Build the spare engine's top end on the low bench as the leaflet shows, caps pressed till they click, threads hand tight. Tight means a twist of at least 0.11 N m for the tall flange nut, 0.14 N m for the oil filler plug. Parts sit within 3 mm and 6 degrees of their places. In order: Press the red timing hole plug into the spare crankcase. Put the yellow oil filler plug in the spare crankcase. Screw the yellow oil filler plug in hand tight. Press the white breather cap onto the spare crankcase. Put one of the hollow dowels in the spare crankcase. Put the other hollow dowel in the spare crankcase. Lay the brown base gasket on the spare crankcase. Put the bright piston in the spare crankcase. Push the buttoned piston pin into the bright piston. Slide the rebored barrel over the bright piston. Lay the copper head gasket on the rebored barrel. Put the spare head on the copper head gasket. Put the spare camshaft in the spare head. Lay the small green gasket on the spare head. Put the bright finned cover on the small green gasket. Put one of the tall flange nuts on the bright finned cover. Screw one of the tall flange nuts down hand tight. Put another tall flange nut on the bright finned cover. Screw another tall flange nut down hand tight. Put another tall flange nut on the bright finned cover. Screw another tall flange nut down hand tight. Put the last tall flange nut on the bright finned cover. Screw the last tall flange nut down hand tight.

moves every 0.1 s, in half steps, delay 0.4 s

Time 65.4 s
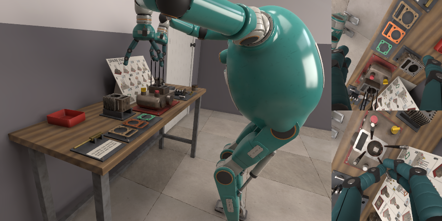C520 R487532551479594474404475489000t500491645i512502645m488508647e563493604 L477526461500600500400500491126t500575645i512426647m488426647e503478392

R502548504474500513500
R502550504478500511500
R502552504482500509500
R502550504488500506500
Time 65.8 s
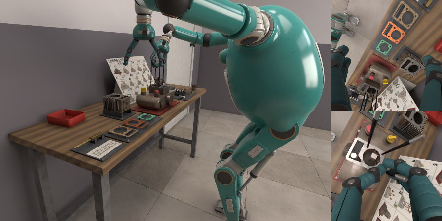C520 R487540551470585456407465495000t500491645i512502645m488508647e571502609 L478526461500600500400500491126t500575645i512426647m488426647e503477392

R502548501493500502500t500504499i500498499m500491496
R502544501
R502540501
R502532501
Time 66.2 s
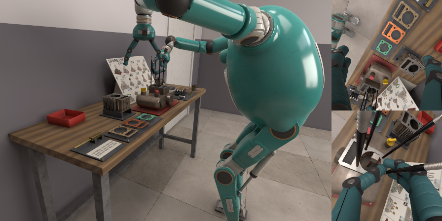C520 R487551551464573442410457502000t500491645i512503646m488508647e579515610 L477526461500600500400500491126t500575645i512426647m488426647e503477392

R502526501
R502520501e502502501
R502512501
hold
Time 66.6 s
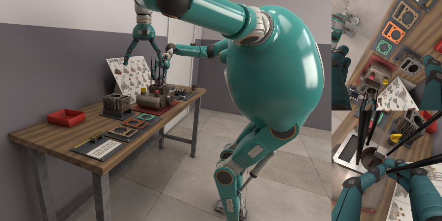C520 R487560551463571440410456503000t500491646i512503646m488508647e580520609 L477526461500600500400500491126t500575645i512426647m488426647e503477392

hold
hold
Rt500503499m500494497
R502500501502498501500t500501500i500499500m500498499
